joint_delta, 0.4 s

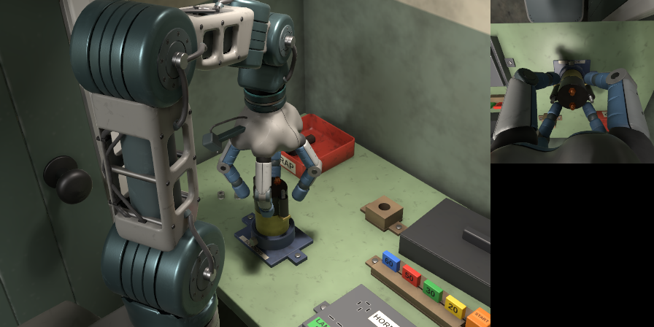R joints -2 -24 -4 123 0 61 -18, 481 130 105, 0 0 -100, 72 70 0, 66, tips 0 -43 157, 43 0 157, 0 43 157, -42 0 158. Torso joints 538. Camera -18 -542 767, 45 67 -59, 80 -60 -7

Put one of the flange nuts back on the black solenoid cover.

R497505471439499590499501t500500500i501500500m500501500r499500500
